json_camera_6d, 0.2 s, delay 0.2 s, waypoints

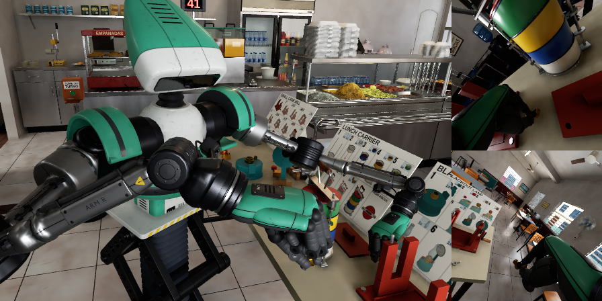R 113 143 451, 40 87 27, 91 -35 -23, 0, tips 15 38 124, 16 54 125, 6 44 68, -10 41 60, -21 40 55. L 430 302 959, -4 98 20, 86 -7 50, 0, tips 15 -40 125, 16 -54 125, 6 -45 64, -10 -42 58, -22 -41 52. Base. Camera 646, 2 -94 -35
{"right": {"position": [0.113, 0.143, 0.451], "rotation": [0.108, -0.341, 0.934, 0.909, -0.346, -0.231], "gripper": 0.000, "thumb": [0.015, 0.038, 0.124], "index": [0.016, 0.054, 0.125], "middle": [0.006, 0.044, 0.068], "ring": [-0.010, 0.041, 0.060], "little": [-0.021, 0.040, 0.055]}, "left": {"position": [0.430, 0.302, 0.959], "rotation": [-0.505, -0.195, 0.841, 0.862, -0.065, 0.503], "gripper": 0.000, "thumb": [0.015, -0.040, 0.125], "index": [0.016, -0.054, 0.125], "middle": [0.006, -0.045, 0.064], "ring": [-0.010, -0.042, 0.058], "little": [-0.022, -0.041, 0.052]}, "base": [0.000, 0.000, 0.000]}

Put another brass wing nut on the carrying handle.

{"right": {"position": [0.112, 0.143, 0.451], "rotation": [0.108, -0.341, 0.934, 0.909, -0.347, -0.231], "gripper": 0.000, "thumb": [0.016, 0.043, 0.123], "index": [0.018, 0.049, 0.125], "middle": [0.006, 0.044, 0.067], "ring": [-0.010, 0.041, 0.060], "little": [-0.021, 0.040, 0.055]}, "left": {"position": [0.431, 0.246, 0.938], "rotation": [-0.597, -0.181, 0.782, 0.802, -0.106, 0.588], "gripper": 0.000, "thumb": [0.016, -0.048, 0.122], "index": [0.017, -0.049, 0.123], "middle": [0.006, -0.045, 0.064], "ring": [-0.010, -0.042, 0.058], "little": [-0.021, -0.041, 0.052]}, "base": [0.000, 0.000, -0.001]}
